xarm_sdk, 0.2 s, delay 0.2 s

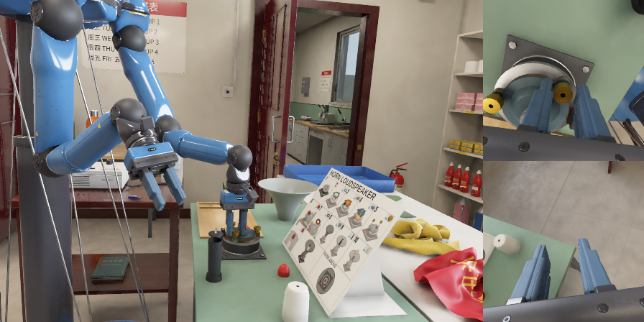R 431 -421 276, 57 -45 -69, -69 -71 -11, 35. L 527 -60 84, 0 0 -100, -92 -39 0, 28. Base. Camera 641 -1115 493, -10 98 -18, 99 11 5
right.set_servo_cartesian([430.9, -420.8, 275.6, -171.1, -45.5, -50.6])
right.set_gripper_position(319)
left.set_servo_cartesian([526.9, -59.8, 83.7, -179.9, 0.2, -66.8])
left.set_gripper_position(257)
base.move(0.0, 0.0, 0.0)

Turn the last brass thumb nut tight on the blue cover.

right.set_servo_cartesian([431.2, -420.7, 275.7, -171.1, -45.5, -50.6])
left.set_servo_cartesian([527.1, -59.4, 83.9, -179.9, 0.2, -66.8])
left.set_gripper_position(67)
